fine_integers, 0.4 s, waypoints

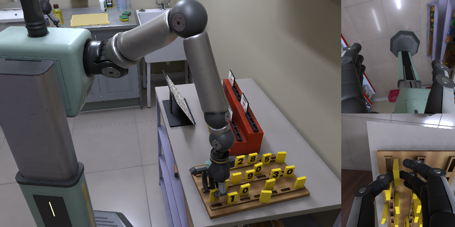R -151 -608 82, 0 1 -100, 91 42 0, 6, tips 0 -15 145, 23 18 147, 0 8 146, -23 18 147. L 381 150 433, 0 0 -100, 0 -100 0, 126, tips 0 76 145, 23 -74 147, 0 -74 147, -23 -74 147. Base. Camera -849 -524 890, 82 8 -57, 9 -100 0
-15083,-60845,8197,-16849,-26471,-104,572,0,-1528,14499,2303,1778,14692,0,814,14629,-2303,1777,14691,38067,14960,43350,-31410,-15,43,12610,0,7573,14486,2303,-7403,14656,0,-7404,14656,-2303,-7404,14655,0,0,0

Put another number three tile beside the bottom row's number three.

-11654,-63142,15178,-13775,-28171,-85,0,0,-1090,14365,2303,1837,14658,0,27,14283,-2303,1838,14658,38090,15054,43330,-31426,-16,36,12610,0,7574,14486,2303,-7403,14656,0,-7404,14656,-2303,-7404,14655,-2,-5,0
